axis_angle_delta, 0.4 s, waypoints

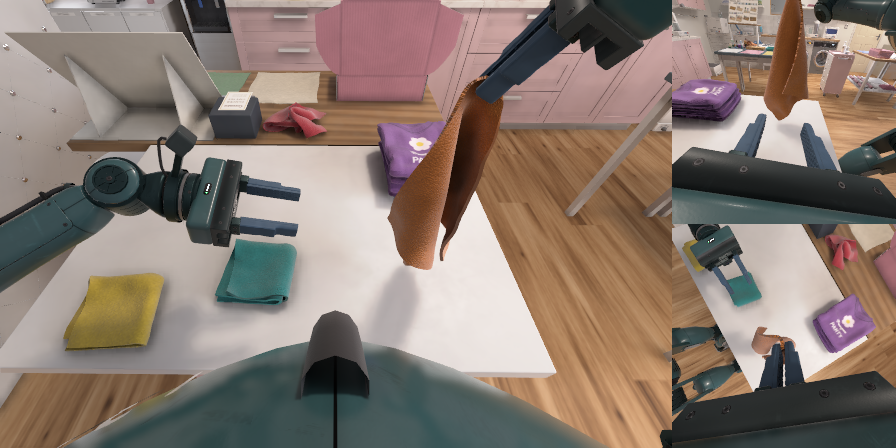R 393 -151 1165, 33 36 -87, 93 -30 23, 5. L 393 64 988, 5 -97 -25, -99 0 -17, 49. Base. Head 0 49. Camera 107 0 1286, 66 0 -75, 0 -100 0

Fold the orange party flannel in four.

right position: 0.0 1.0 3.2; rotation: 0.07 -0.54 0.84 12.9; gripper: 0.6
left position: 0.0 0.0 0.0
base: 0.0 0.0 0.0
